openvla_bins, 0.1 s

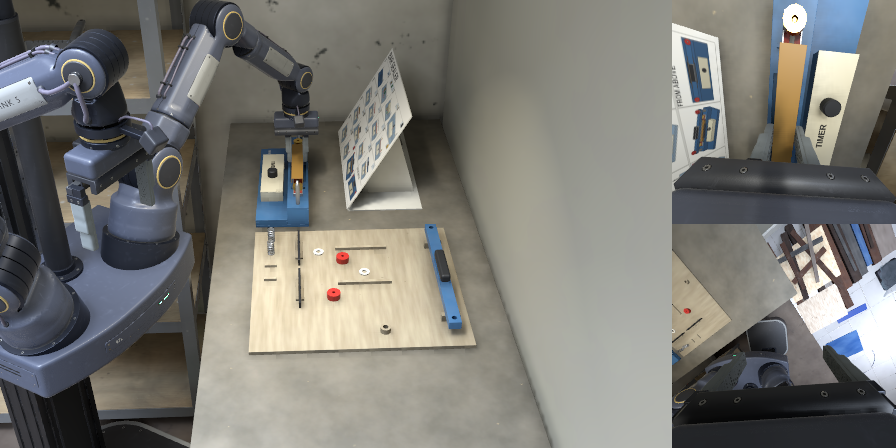R -294 -9 1106, -1 83 56, -45 50 -74, 110. L -100 -176 2116, 0 83 56, -100 2 -3, 29. Base. Camera 1138, 0 -83 -56

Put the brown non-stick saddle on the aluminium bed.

128 128 128 128 128 128 255 128 129 129 127 128 128 47 128 128 128
